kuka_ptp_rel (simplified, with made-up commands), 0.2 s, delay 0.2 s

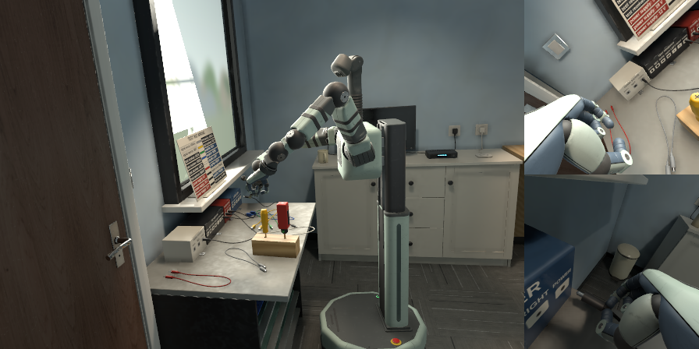R joints 87 26 54 56 67 24 61, 608 -399 41, 49 -6 -87, -24 -97 -7, 0, tips 14 30 91, 16 44 92, 5 37 54, -8 35 48. L joints 162 25 -32 106 -26 -24 -31, 480 384 306, -3 -17 -98, -99 16 0, 10, tips 15 -24 90, 14 -55 91, 5 -37 62, -8 -34 56. Torso joints 735. Base. Camera 341 1750 739, 8 -96 -25, -99 -6 -8

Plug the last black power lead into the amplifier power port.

R: PTP_REL {A1 -0.77, A2 -1.76, A3 -0.20, A4 -4.16, A5 -0.29, A6 -1.74, A7 -1.64}
L: PTP_REL {A1 0.12, A2 -0.06, A3 -0.06, A4 0.14, A5 0.00, A6 0.04, A7 -0.03}
L: GRIP(9.3)
